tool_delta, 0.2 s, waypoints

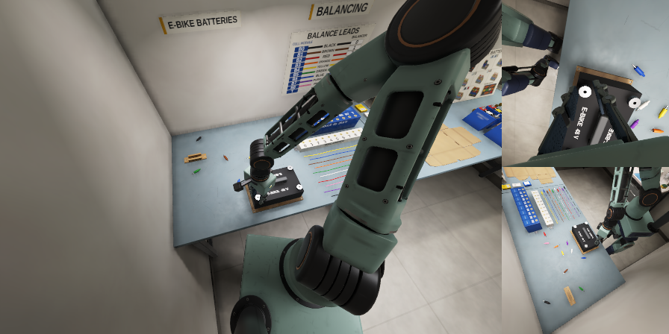R 29 648 290, 0 100 1, -71 -1 70, 33. Base. Camera 752, 0 83 56, 100 0 0

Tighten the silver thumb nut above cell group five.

R500499500501500444500 B500500500
